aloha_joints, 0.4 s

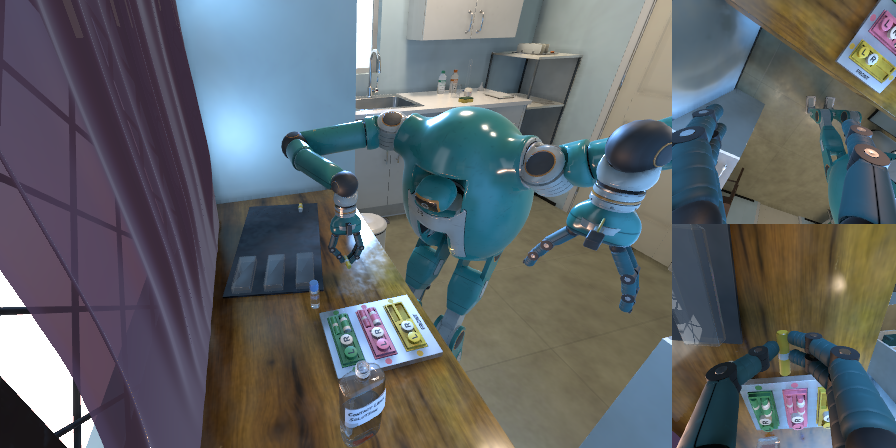R joints 86 61 -70 126 -102 83 116, 389 -124 87, 4 7 -100, -86 52 0, 8, tips 0 -14 146, 12 12 146, -12 12 146. L joints 56 123 -24 120 -58 87 -61, 341 398 304, 0 0 -100, 0 -100 0, 126, tips 0 75 145, 12 -74 147, -12 -74 147. Torso joints 430. Base. Camera 935 433 689, -57 -63 -53, -73 68 -2
[0.972, 2.153, -0.419, 2.101, -1.009, 1.520, -1.065, 1.00, 0.000, 0.075, 0.145, 0.012, -0.074, 0.147, -0.012, -0.074, 0.147, 1.500, 1.057, -1.221, 2.205, -1.781, 1.440, 2.023, 0.07, 0.000, -0.014, 0.146, 0.012, 0.012, 0.146, -0.012, 0.012, 0.146, 0.430, 0.000, 0.000, 0.000]

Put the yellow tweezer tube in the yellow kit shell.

[0.974, 2.156, -0.422, 2.100, -1.007, 1.517, -1.068, 1.00, 0.000, 0.075, 0.145, 0.012, -0.074, 0.147, -0.012, -0.074, 0.147, 1.602, 0.683, -1.265, 1.962, -1.826, 1.482, 2.125, 0.00, 0.000, -0.005, 0.142, 0.012, 0.005, 0.144, -0.012, 0.006, 0.144, 0.430, 0.000, 0.000, 0.000]
